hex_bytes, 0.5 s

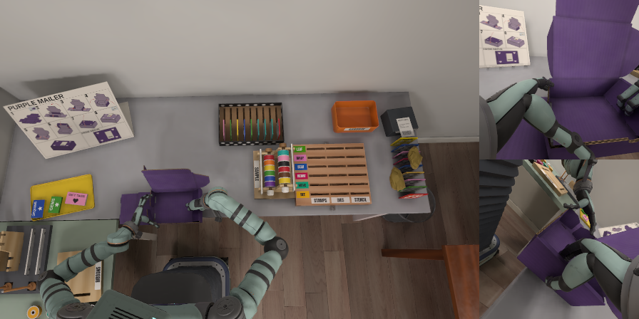R -192 1374 168, -2 100 0, -100 -2 -2, 32, tips 13 19 104, 18 63 105, 3 63 104. L -369 1349 154, 72 67 21, 28 0 -96, 81, tips 21 30 90, 20 -106 93, 3 -111 92. Base. Camera 2206, -1 96 27, 100 1 0

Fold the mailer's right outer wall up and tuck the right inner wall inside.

8017C68308027FB7DFE697FF8627F28007A77FA8017CD805800800800800800800000800800800800800800800800800800800800
